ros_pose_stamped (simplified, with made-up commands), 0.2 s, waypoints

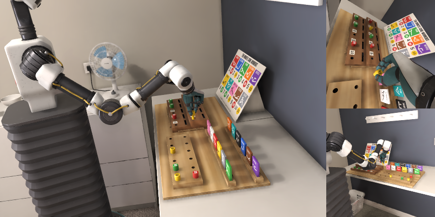R 593 -277 1037, 1 -1 -100, 71 70 0, 13, tips 15 32 124, 23 59 126, 6 61 125, -10 42 56, -22 42 51. Base. Camera 150 -1377 1574, 25 88 -39, 94 -32 -12
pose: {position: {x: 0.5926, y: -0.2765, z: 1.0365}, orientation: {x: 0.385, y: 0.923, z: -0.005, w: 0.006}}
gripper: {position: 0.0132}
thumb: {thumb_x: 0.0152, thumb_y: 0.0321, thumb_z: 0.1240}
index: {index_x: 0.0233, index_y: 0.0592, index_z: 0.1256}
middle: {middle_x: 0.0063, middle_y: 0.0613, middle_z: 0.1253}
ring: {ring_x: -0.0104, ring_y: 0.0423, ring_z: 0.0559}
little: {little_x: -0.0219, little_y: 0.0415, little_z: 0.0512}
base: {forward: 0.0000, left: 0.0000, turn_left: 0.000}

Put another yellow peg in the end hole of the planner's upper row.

pose: {position: {x: 0.6270, y: -0.2027, z: 1.0210}, orientation: {x: 0.385, y: 0.923, z: -0.003, w: 0.004}}
gripper: {position: 0.0010}
thumb: {thumb_x: 0.0161, thumb_y: 0.0433, thumb_z: 0.1205}
index: {index_x: 0.0229, index_y: 0.0533, index_z: 0.1238}
middle: {middle_x: 0.0061, middle_y: 0.0556, middle_z: 0.1232}
ring: {ring_x: -0.0097, ring_y: 0.0418, ring_z: 0.0564}
little: {little_x: -0.0211, little_y: 0.0407, little_z: 0.0518}
base: {forward: 0.0000, left: 0.0004, turn_left: 0.000}
